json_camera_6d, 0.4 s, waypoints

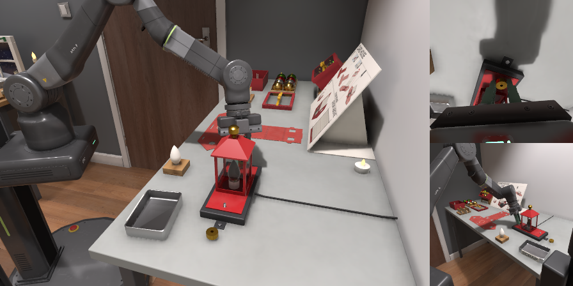R 73 45 768, 9 98 18, 99 -11 12, 24. Base. Camera 451, -4 -88 -47
{"arm": {"position": [0.073, 0.045, 0.768], "rotation": [-0.142, -0.162, 0.977, 0.986, -0.109, 0.125], "gripper": 0.024}, "base": [0.000, 0.000, 0.000]}

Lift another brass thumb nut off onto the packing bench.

{"arm": {"position": [0.073, 0.035, 0.763], "rotation": [-0.138, -0.162, 0.977, 0.987, -0.109, 0.121], "gripper": 0.019}, "base": [0.000, 0.000, 0.000]}
